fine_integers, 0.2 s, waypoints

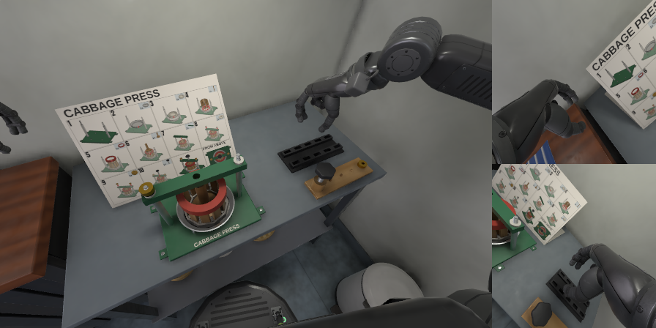R 453 -241 245, 0 0 -100, 83 55 0, 42, tips 15 18 124, 24 75 125, 6 75 125, -10 40 66, -21 39 60. L 489 449 257, 0 -1 -100, -100 -7 0, 45, tips 16 -17 125, 24 -77 126, 7 -77 126, -10 -40 66, -22 -39 59. Base. Head -9 49. Camera 89 -12 573, 61 -10 -78, -16 -99 1
45348,-24052,24546,-14819,-27668,-41,4190,1473,1835,12385,2388,7514,12547,617,7536,12507,-982,3992,6629,-2109,3895,5970,48884,44856,25691,22929,-21415,76,4485,1555,-1682,12480,2391,-7677,12585,651,-7657,12566,-977,-3988,6602,-2153,-3875,5946,0,0,0,-1594,8552

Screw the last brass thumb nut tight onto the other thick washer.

45525,-30794,24544,-14719,-27726,4,4180,1422,1856,12390,2438,7437,12544,612,7591,12505,-988,3994,6597,-2082,3887,5975,48864,44815,25769,22935,-21423,57,4490,1556,-1693,12481,2387,-7629,12581,646,-7629,12564,-981,-3985,6595,-2131,-3869,5948,3,1,2,-1603,8548
